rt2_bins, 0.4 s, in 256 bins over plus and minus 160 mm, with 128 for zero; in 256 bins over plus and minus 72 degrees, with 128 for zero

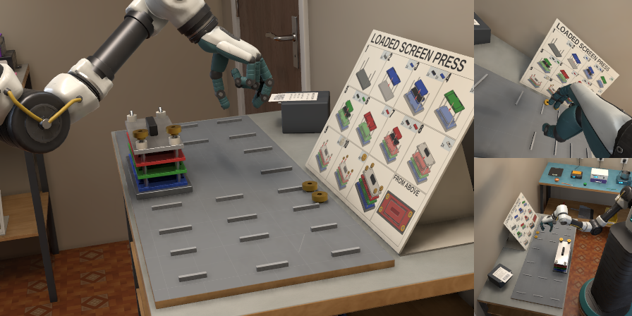R 552 -321 1040, 0 0 -100, 77 -64 0, 40, tips 15 19 124, 24 74 126, 6 74 125, -10 40 66, -21 39 60. Base. Camera -252 -1183 1327, 64 70 -32, 72 -69 -7

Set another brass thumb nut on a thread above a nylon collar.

0 140 74 127 128 128 128 146 128 128 128 128 128 128 128 128 128 128 128 128 128 128 128 128 128 128
